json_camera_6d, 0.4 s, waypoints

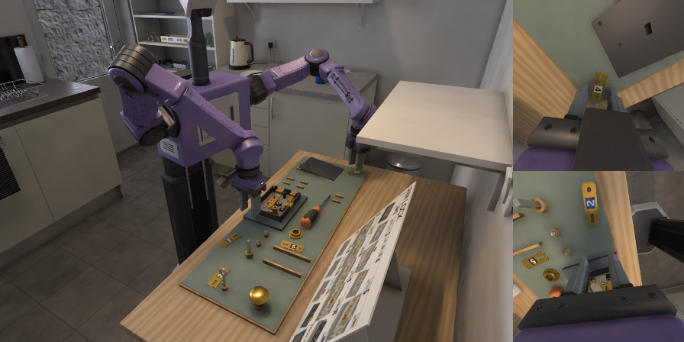R -20 114 1012, 3 86 50, -78 -29 56, 36. L 381 -26 1278, 3 87 50, -25 -48 84, 37. Base. Camera 679, -3 -87 -50
{"right": {"position": [-0.020, 0.114, 1.012], "rotation": [-0.627, 0.409, -0.663, -0.778, -0.292, 0.556], "gripper": 0.036}, "left": {"position": [0.381, -0.026, 1.278], "rotation": [-0.967, 0.147, -0.206, -0.252, -0.477, 0.842], "gripper": 0.037}, "base": [0.000, 0.000, 0.000]}

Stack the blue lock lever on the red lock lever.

{"right": {"position": [-0.061, 0.165, 0.981], "rotation": [-0.695, 0.375, -0.613, -0.719, -0.333, 0.611], "gripper": 0.036}, "left": {"position": [0.389, -0.021, 1.286], "rotation": [-0.973, 0.135, -0.189, -0.231, -0.480, 0.847], "gripper": 0.037}, "base": [0.000, 0.000, 0.000]}
